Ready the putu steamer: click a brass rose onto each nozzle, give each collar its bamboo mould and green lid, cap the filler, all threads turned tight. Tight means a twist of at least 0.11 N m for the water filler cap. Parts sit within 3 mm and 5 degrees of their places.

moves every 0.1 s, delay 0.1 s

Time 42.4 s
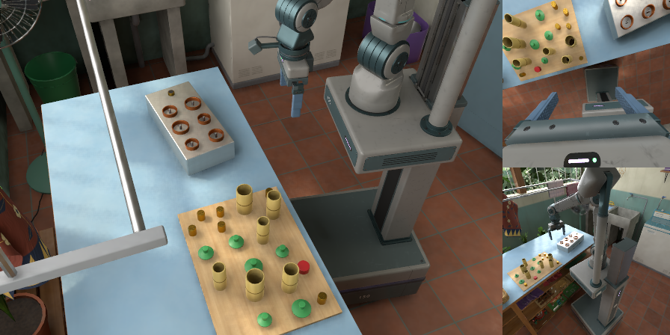C548 R522692476499600500481500598110e586604529

hold
B505500506
B517500521
B533501541
B544502555
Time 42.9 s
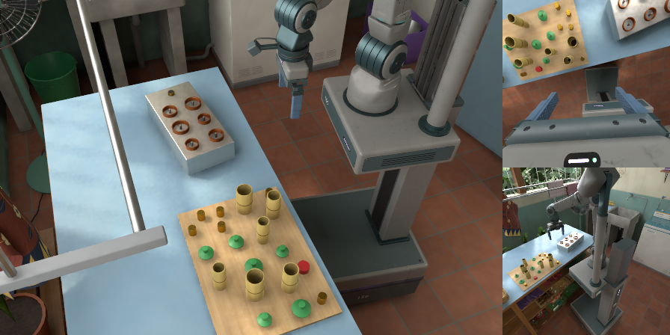C548 R521692473499600500478500598110e583604528

R499501498 B544502556
R501500499 B535502543
B519501523
hold
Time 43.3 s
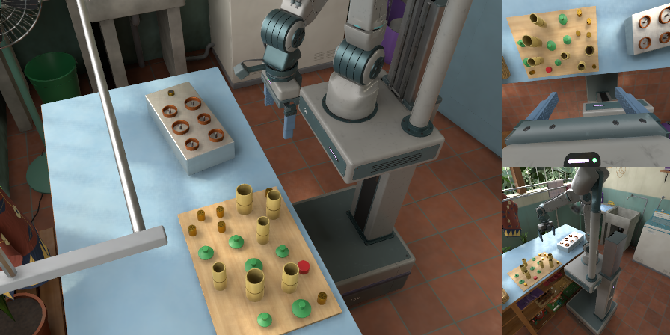C548 R515693456499600500464500593110e569604521

R500499502
hold
R499500500
hold
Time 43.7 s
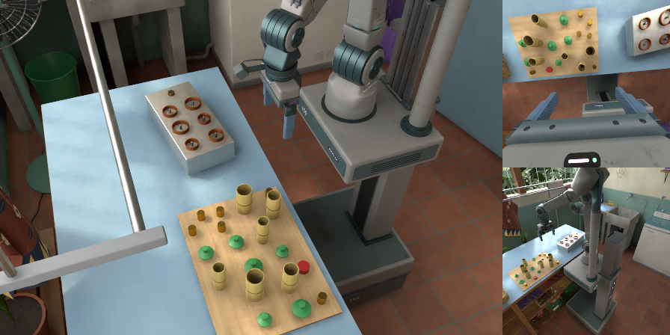C548 R514692457499600500465500594110e567604520

hold
R490508499500500500460
R479518496500500500460
R468529494500500500460
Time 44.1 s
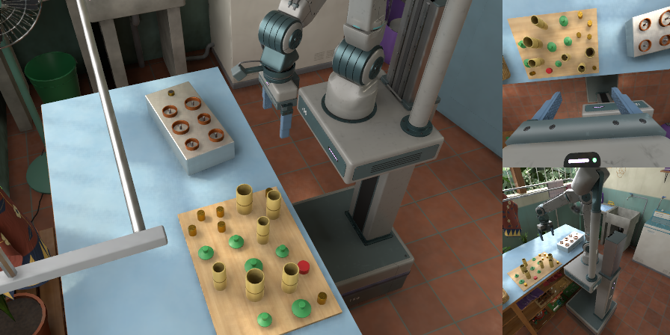C548 R512694457499600500465500594080e567604519

R464535493500500500469
R460538493
R459538493
R460538493
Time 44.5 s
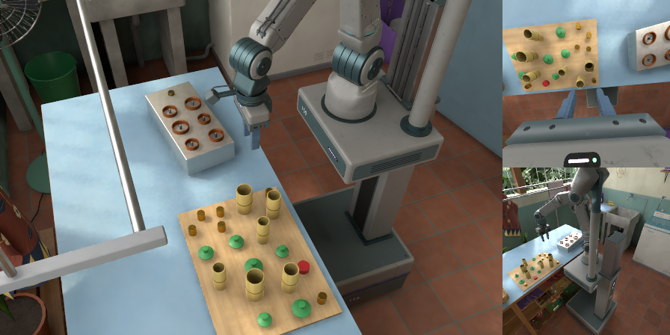C548 R497708453499600500465500594039e555607508

R461539493
R462540493499500500500
R463542493
R467544494
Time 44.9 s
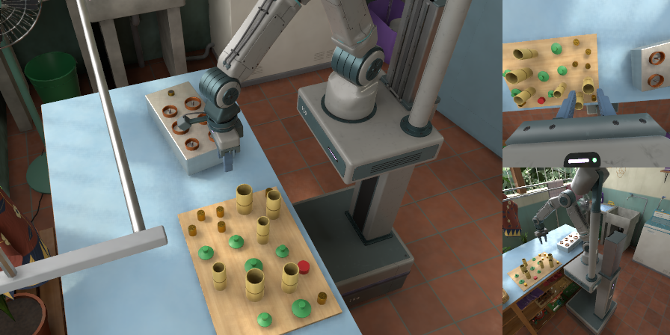C548 R481725450500600500465500594039e539614496

R470547495
R474549495
R478550496500500500500
R484551497
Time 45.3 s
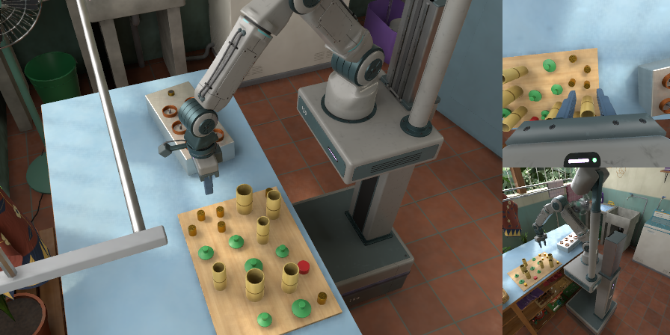C548 R469744448500600500464500593039e524626487

R488551498
R493543499
R497531499
R500516500
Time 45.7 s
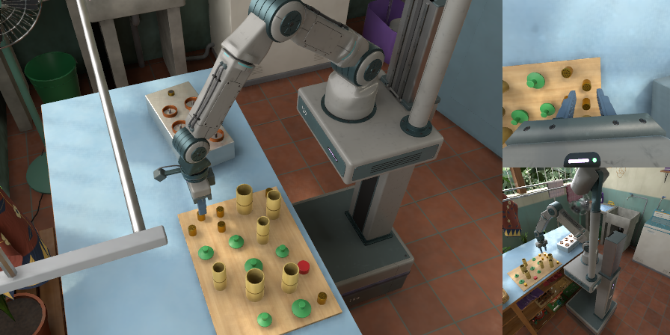C548 R465763447500600500464500593039e513639481

hold
R500500500
hold
R500501500
R499506501
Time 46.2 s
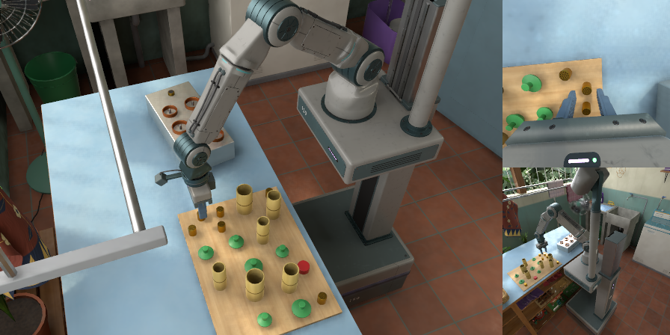C548 R465766447500600500464500593039e512641480

R499512501
R499514501
R500511500
R500505500
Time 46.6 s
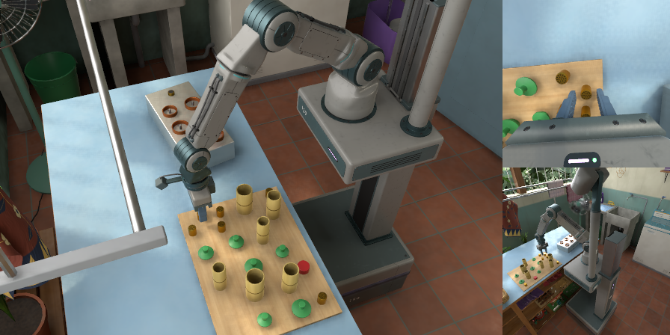C548 R464771447500600500464500593039e510643479

hold
R500500500
R500500500500500500461
hold
hold
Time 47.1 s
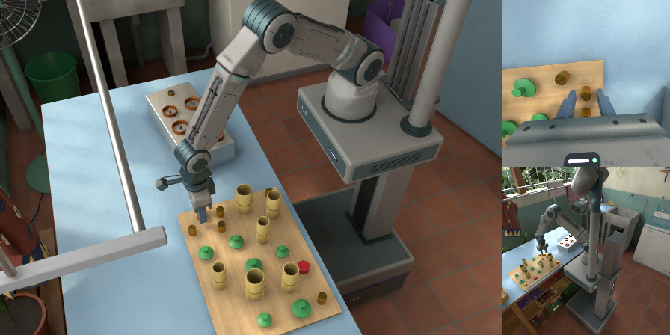C548 R464771447500600500464500593025e510644478

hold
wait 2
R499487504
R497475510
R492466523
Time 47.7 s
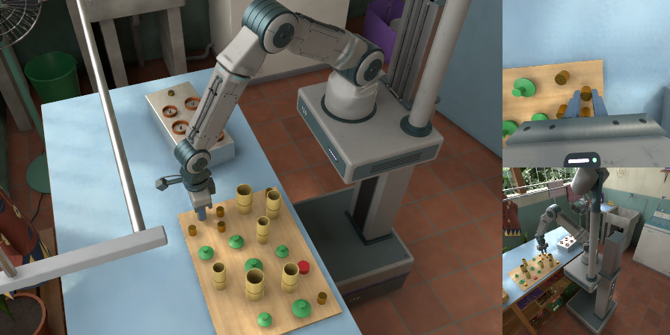C548 R464770448500600500464500593021e510643479

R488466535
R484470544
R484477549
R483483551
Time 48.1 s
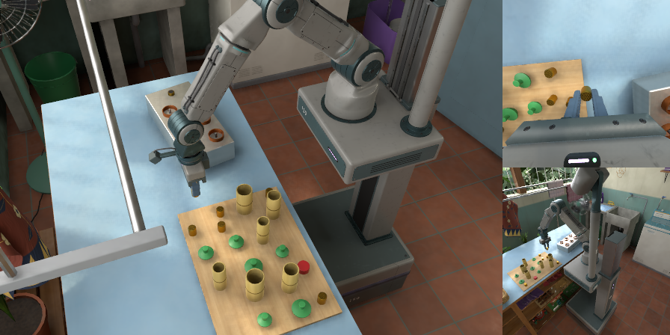C548 R460757460500600500464500593021e512634489

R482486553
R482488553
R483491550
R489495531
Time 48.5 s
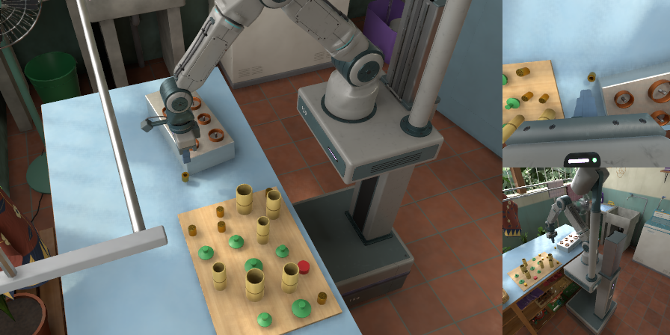C548 R453750482500600500464500593000e511630502

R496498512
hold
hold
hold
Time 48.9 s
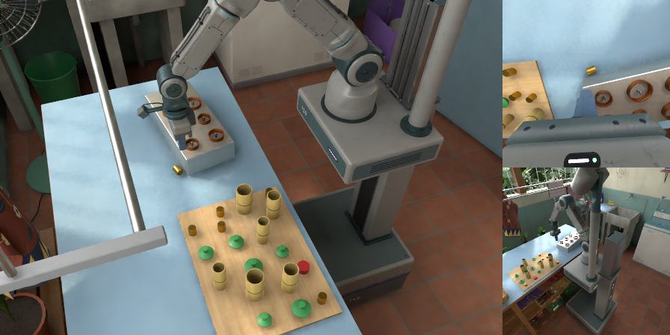C548 R450749490500600500464500593000e510629507

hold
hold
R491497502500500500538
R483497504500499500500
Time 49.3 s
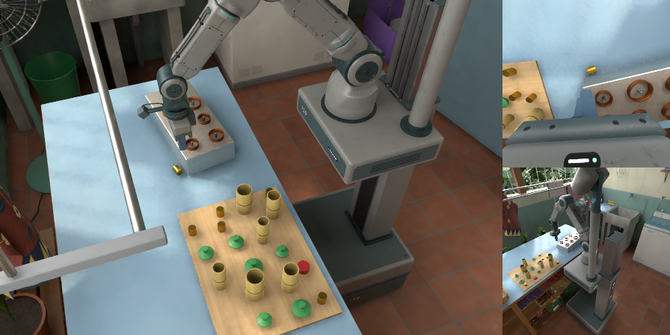C548 R450749490500600500464500593000e510629506

R482510505500492500500
R487526503499485500500
R492539502499481500500
R495543501500481500500
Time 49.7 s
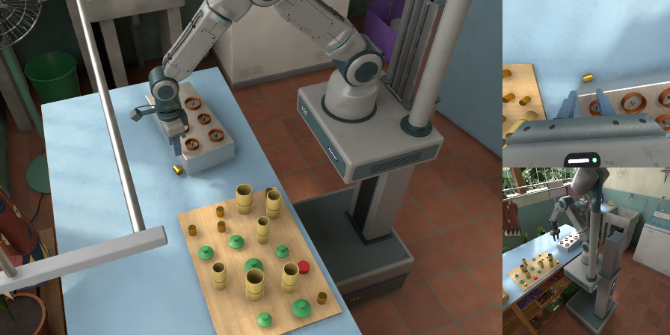C548 R444753491500600500455500589038e504634508

R498538500500487501500
R500528499500495501500
R501514500
R500505501
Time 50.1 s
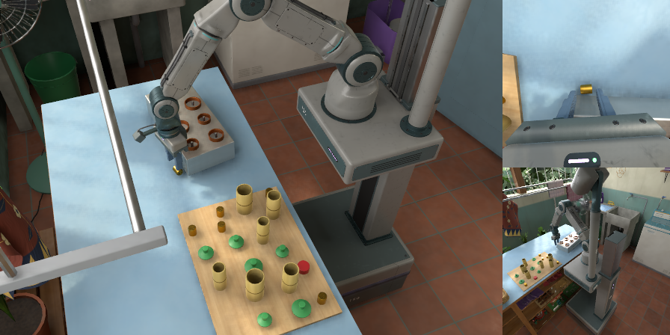C548 R442768491500600500439500579038e497643508

hold
hold
R500507500
R500515500
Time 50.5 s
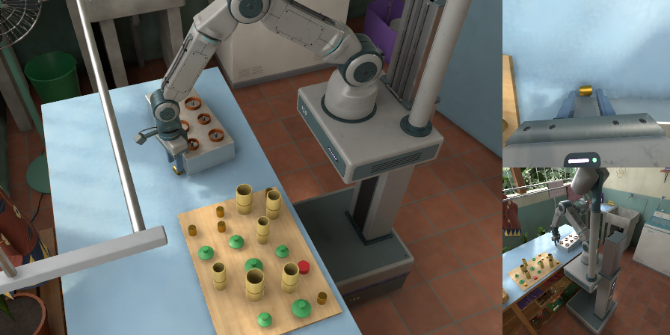C548 R442769492500600500439500580038e496644508

R500518500
R500514500
R501508500
R500505500
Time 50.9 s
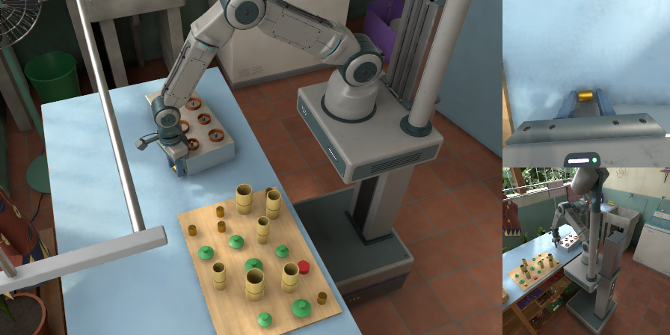C548 R442775492500600500439500580038e494648507

hold
hold
R500500500500500500462
hold
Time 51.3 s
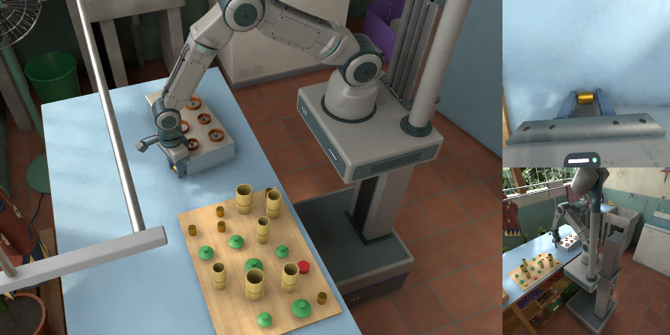C548 R442777492500600500439500580038e493648507

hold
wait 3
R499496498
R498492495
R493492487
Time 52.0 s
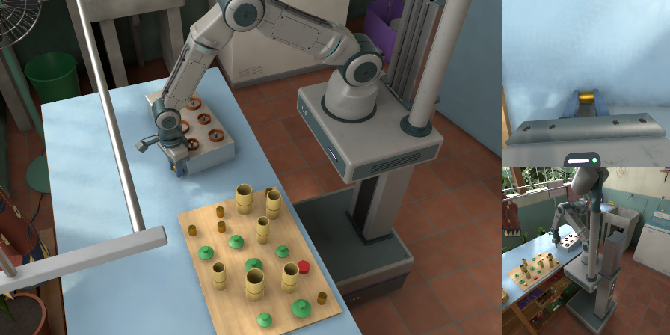C548 R442777491500600500439500580025e493648507

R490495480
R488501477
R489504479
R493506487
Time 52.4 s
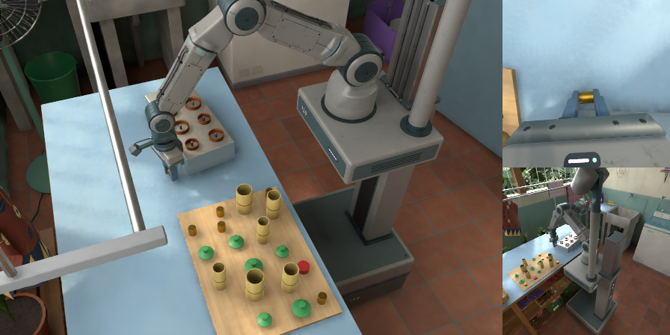C548 R439774484500600500439500580025e493650503

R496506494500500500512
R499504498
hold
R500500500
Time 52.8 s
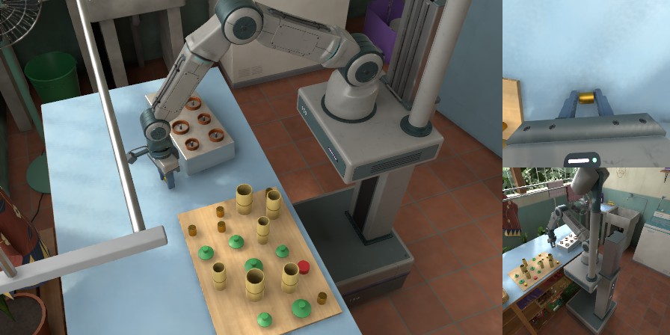C548 R437777481500600501439500580038e492653501

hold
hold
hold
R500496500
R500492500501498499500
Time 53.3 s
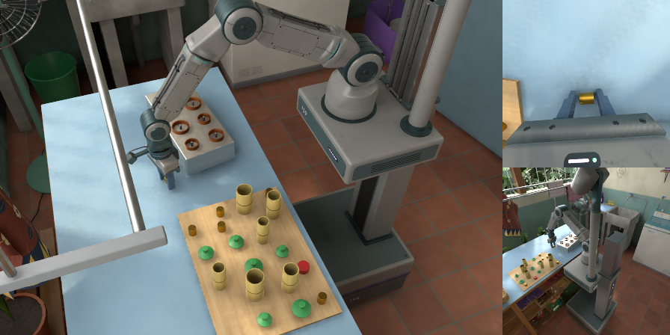C548 R437777481500600500439500580038e492653501

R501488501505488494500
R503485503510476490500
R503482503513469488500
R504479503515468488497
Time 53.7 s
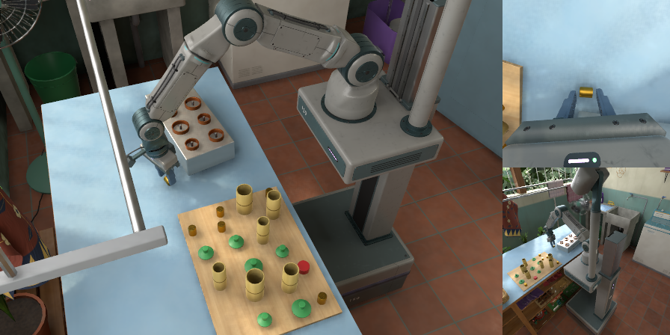C548 R437771481508599511423499564038e492653499

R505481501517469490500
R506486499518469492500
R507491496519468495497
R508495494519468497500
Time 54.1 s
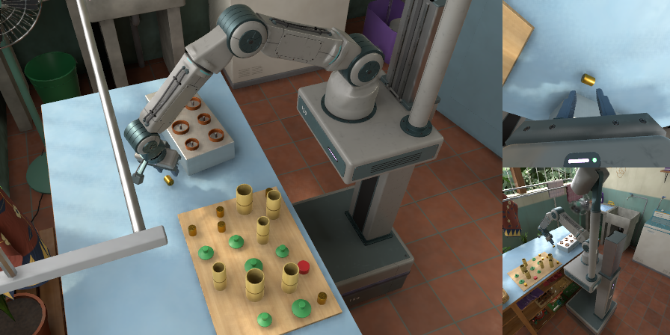C548 R439764481510592538403500525038e494656491

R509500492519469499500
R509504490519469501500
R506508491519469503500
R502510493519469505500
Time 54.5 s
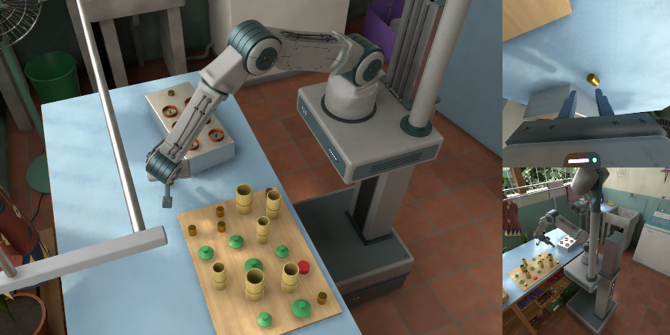C548 R443765478488578562402500480035e501657477

R498511497518468508500
R496510498516470509500
R497509499510481506500
R498508500
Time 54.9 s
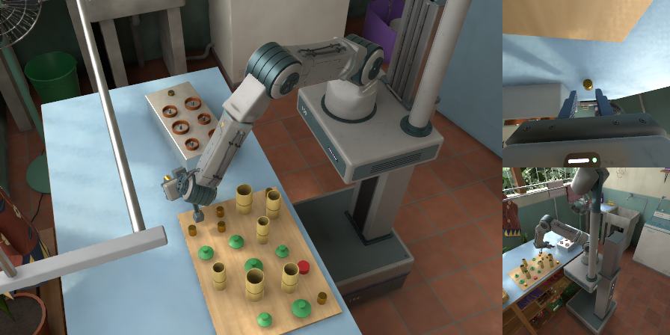C548 R442769476453559566419500442035e512661461

hold
hold
hold
hold
